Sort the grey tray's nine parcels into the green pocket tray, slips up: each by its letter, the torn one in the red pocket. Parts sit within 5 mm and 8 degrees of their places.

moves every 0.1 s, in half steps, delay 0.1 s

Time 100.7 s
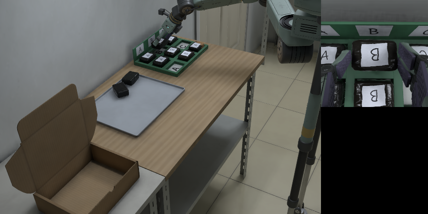C536 R487732700452582531553500585075e606673680

R495508502
R495518502
R498528501
R500534500
R500530500
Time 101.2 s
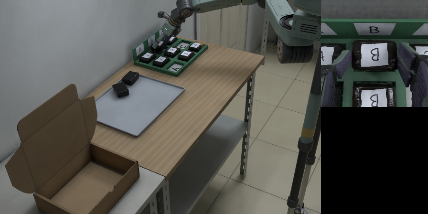C536 R486737701452582531553500585075e605675680

R500520500
R500512500
R501506502
hold
hold
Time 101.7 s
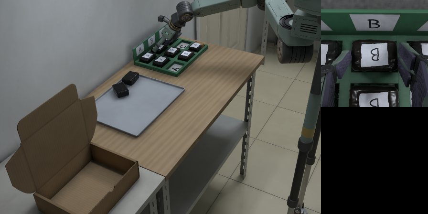C536 R486741701452582531553500585075e605677680

R500500500
R500500500500500500510
R500500500500500500509
hold
hold
R500498500
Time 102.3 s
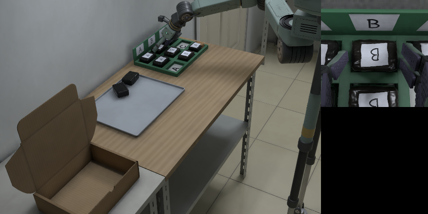C536 R486741701452582531553500585084e605677680

R500484500
R500466500
R500450500
R498446496500502500500
R490462478501504502500
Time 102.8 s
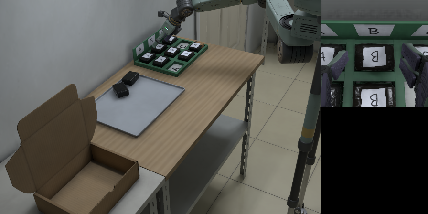C536 R486733701452582531554500584085e605674680

R477484453502508505500
R461500421505516507500
R449502394508520508500
R441502375509522509500
R441502371509524511500
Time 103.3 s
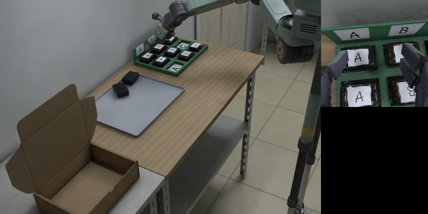C536 R477730682452578540563500577084e596669678

R440502374509526511500
R439502372509526511500
R441502377510524509500
R442502375510524509500
R441502375510524509500
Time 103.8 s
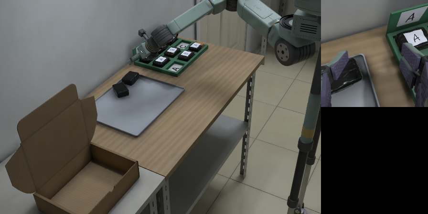C536 R461730650456569557579500561085e566669665

R440500378512524508500
R441500377511522506500
R446502382511520506500
R459502413509516505500
R477500447505510502500
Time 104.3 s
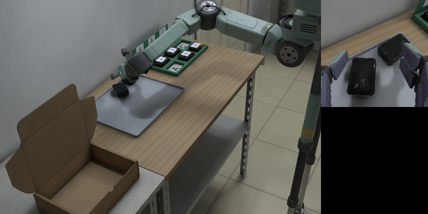C536 R448731621464561571589500545085e536675636

R490498478
hold
hold
hold
R500504500501502502481
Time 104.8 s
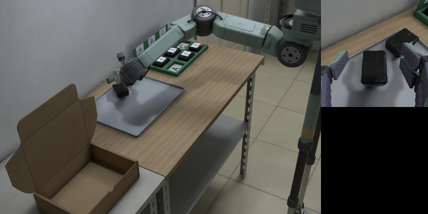C536 R445731614467559574591499541085e531677628

R499512498
R501528497500502500500
R500542500
R500548500
R500546500
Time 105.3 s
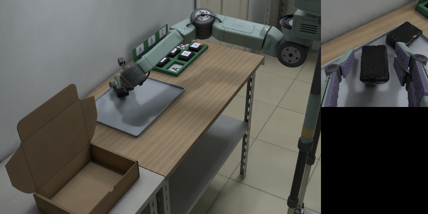C536 R445737614468559574592500540065e530680627

R501534497
R499518498
R500506500
R500502500
hold
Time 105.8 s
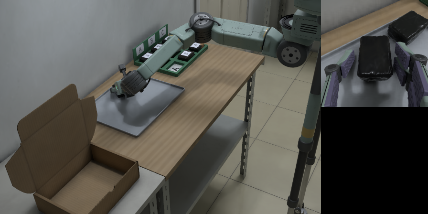C536 R445743614468559574592500540066e530684626

hold
R500500500500500500483
hold
hold
hold
hold
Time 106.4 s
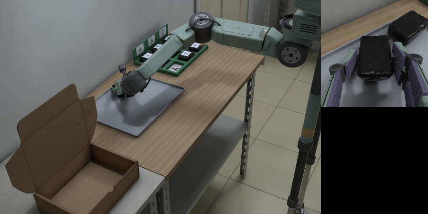C536 R445743614468559574592500540053e530684626

hold
R500498500
R502484499498500501496
R509466500495494498500
R530444500486478493500
R556434497476458485500
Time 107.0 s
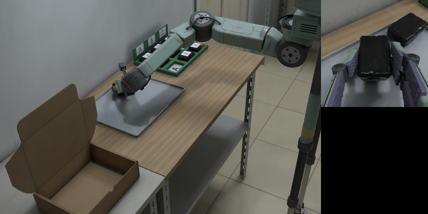C536 R445741613468559574592500540051e530682628

R579450496467442475500
R592476494466432467500
R597492492468428462500
R596496490471426458500
R594498489475426454500
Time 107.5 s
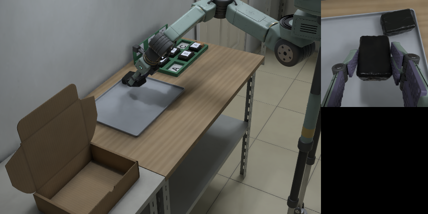C536 R465730612456583533559499581051e554672657

R592498490481424452500
R593498487488424448500
R592498486496424447500
R590500482503424448500
R590502482510424448500
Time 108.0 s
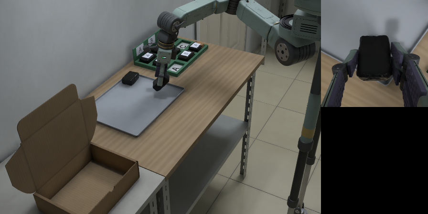C536 R487729610482598501503499600051e567674667

R592502481518424451500
R593500478523426453500e462452458
R595502478531426456500e458446451
R593504478535426460500
R591514477537428466500e454460441
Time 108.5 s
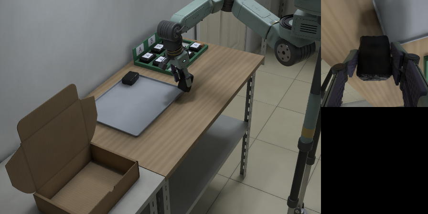C536 R510729605520597517440499580051e559667659

R581526480534438474500e458454435
R555536486526458484500e466474452
R530542493512478493500
R510534498
R502520499
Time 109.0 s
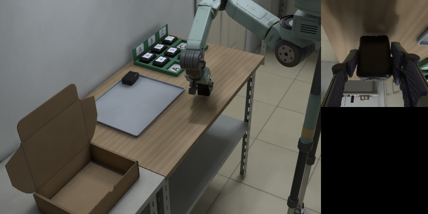C536 R530737600522581555407499538051e549660647

R500508500500500500500
hold
R500502500
hold
R500502500500500500514
hold
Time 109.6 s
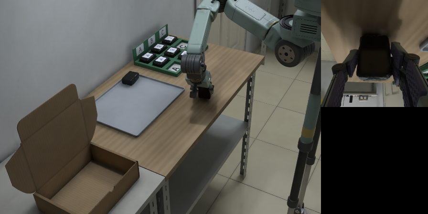C536 R530739600522581555407500537051e548662647

hold
hold
hold
hold
R500498500
